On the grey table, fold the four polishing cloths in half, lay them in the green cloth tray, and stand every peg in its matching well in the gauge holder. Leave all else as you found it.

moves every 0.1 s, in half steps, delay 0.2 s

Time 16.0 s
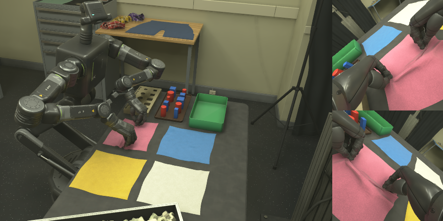C531 R461727559503599514600498499000t510550623i521546624m504560626r487547622l473549610e376657506 L470727597496599487411502546000t510457621i520455624m504447624r488453622l472451609e491685683

Rt509532483i497483491m501490495r501500500
Rt510532482i498482490r500499500
Ri498483491
hold
hold
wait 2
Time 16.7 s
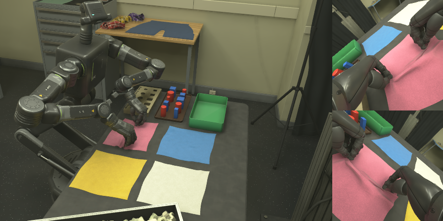C531 R461727559502599514600498499000t510555621i521544623m504562626r487547622l473549610e376657506 L470727597496599487411502546000t510457621i520455624m504447624r488453622l472451609e491685683

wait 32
R498498502 L500496502
R498494502 L500492502
R498488502 L500486502
R498484502 L498482502
R498482502t509528484 L498482500
R498484500 L498484500t506491497i500508497m500503499
R498486500 L498486502t507488495i500510495m501504498
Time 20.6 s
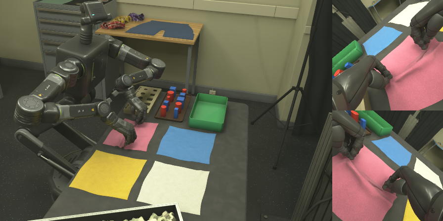C531 R461725559502599514600498499000t510555621i521544623m504562626r487547622l473549610e375657506 L470725597496599487411502546000t510457621i520455624m504447624r488453622l472451609e491684683

R500488502t506496501i500502501m500496499r500504500l500504500 L498488502t507484493i499511494m501505497
Rt505493501i500504502m500497499 L500492502t507481491i499511494m501506497
R500494502t504492501i500505501m500498499 Lt509479489i500509494m500507496r500496500l500496500
Rt504496501i501503501 Lt509477488i499511494m500508496
Rt504497501 L498498502t507485493i499507496m500507497
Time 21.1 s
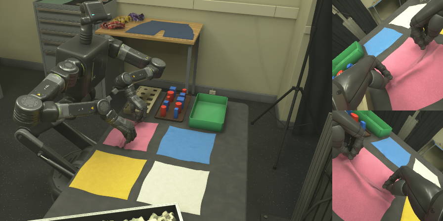C531 R461723559502599514600498499000t510549622i521545624m504561626r487551622l473553610e374656506 L470722597496599487411502546000t511454620i520458622m504447625r488452622l473450609e492683682

Rm500499500 Lt505494497i500502499m500504498
Rt503496501i502507502m500498499 Lt504502500i500498501m500502499
Rt501484504i503519505m500493495r501496497l500499499 Lt503509503i501494503m500499501
Rt502464505i501539505m501486478r503486483l505491493 Lm500499500
Rt499457503i497550500m502485461r503484462l509482475 Lt503507502
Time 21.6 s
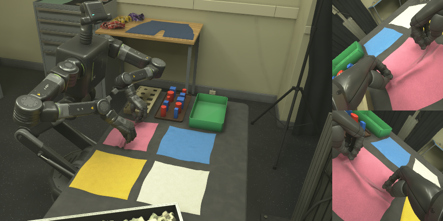C531 R461723559502599514600498499000t511545623i523550626m504558624r488550621l473553609e374656506 L470722597496599487411502546000t511456620i521455624m503446625r488449622l472447609e492683682

Rt503460498i494540495m501492460r502494454l506486460 Lt502504501
Rt503473496m501499478r499505468l500499463 Lm501500500
Rt503483497i496513496m501499492r499506486l498504478 Lt501500500
Rm500500496 Li499501499m500501500
Rr500500498
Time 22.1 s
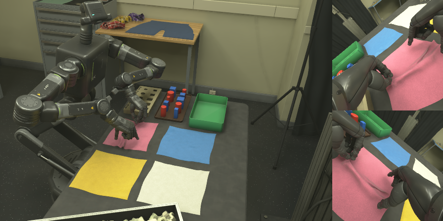C531 R461723559502599514600498499066t514490623i517601625m506543578r490540568l479539563e374656506 L470722597496599487411502546000t514462622i522451625m504446625r488449622l472447609e492683682

Rt501500500i499501499m500501498l500500499 Lt501493498i499504498m500502499
R498498502t501505502i499494502 Lt501502502i499498501m500501501
R498498502502502500500t500511501i499489501 Lt501500502m500503501
R498500502502506500500t500515501i500488500 Lt501500502
R498500500504510499500i500490499 Lt501496501
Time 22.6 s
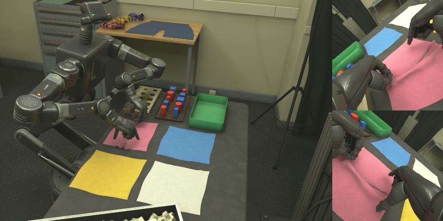C531 R461723559502599514600498498064t515492624i515598626m506543575r490540566l478539560e374656506 L470723597496599487411502546000t514463624i521450626m504448626r488449622l472447609e492683682

R498500500506510499500i500490500 Lt500495500
R498500500506510499500t500504498i500494500 Lt501491497i500505498m500502499
R498500500506512501500t500509500i500494500 Lt502483493i499510496m501504498
R498500500506512501500t500505500i500495500 Lt503480491i499512495m501505497
R500498498506512499500t500505500 Lt502485494i499510496m500504498
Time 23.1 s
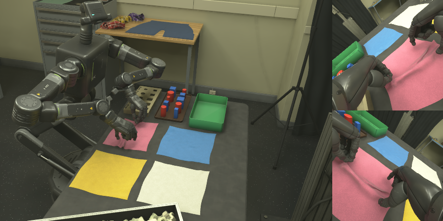C531 R461723559504598518599498489040t515508624i515583625m506543575r490540566l478539560e373656506 L470722597496599487411502546000t515458624i521449626m504451625r488449622l472447609e492683682

R498498500506512499500t500503500 Lt501495498i500505498m500501499
R498500500506512499500t500499500 Lt500500499i500502499m499500500
R498500500504510501500t500505500i500493500m500500499r500501499l501500499 Lm501500500
R500500500504508501500t500502500i499500500r500501500 Lm500501500
R500498500504508499500t500504500i500498500
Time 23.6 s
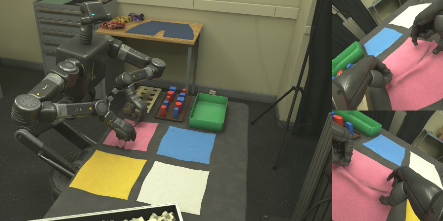C531 R461724559506597523598499479033t515512624i515578625m506543574r490540566l479539560e373656506 L470722597496599487411502546000t514459623i521449625m504450625r488449622l472447609e492683682

Rt499500500i500503500
Rt500499500m500500501
Rt500499500i500502500
hold
hold
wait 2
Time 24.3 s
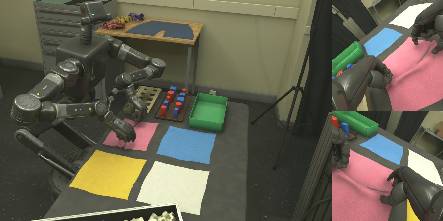C531 R461724558507597525597499476032t515514624i515579625m506543575r490540566l479539559e372656507 L470722597496599487411502546000t514459623i521449625m504451625r488449622l472447609e492683682

hold
R498502502 Lt501497500
R498506502
R498510502500500498500 Li499503499
R498510502
R498510502
R498508502500500498500
Lt501497499
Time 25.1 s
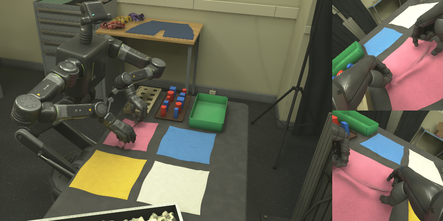C531 R461726558508597525597498476032t515514624i515579625m506543575r490540566l479539559e373656506 L470722597496599487411502546000t514459624i521449626m504451625r488449622l472447609e492683682

hold
Li501503500
hold
Li500503499
Lt500497499
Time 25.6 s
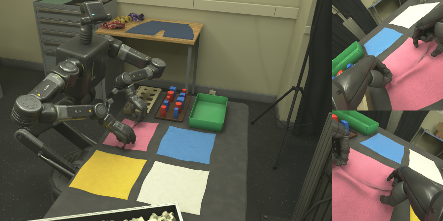C531 R461727559509597525597497476032t515514624i515579625m506543575r490540566l479539559e373657506 L470722597496599487411502546000t515459624i522449626m504451625r488449622l472447609e492683682

R500500502 Lt500498499m500500499
R500502502 Lt500497499
R499504504
R499504504
hold
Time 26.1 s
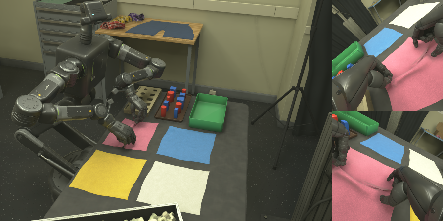C531 R461727559509597524597497476032t514514624i515579625m506543575r490540566l479539559e373657506 L470722597496599487411502546000t514460624i521451625m504451624r488449622l472447609e492683682

Rt501500500
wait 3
R498502502
Rt502500501 Lt501497499
hold
Li501500500
R500502502
hold
hold
Rt501503500i500497500 Li499500500
Rt500505500i500495500
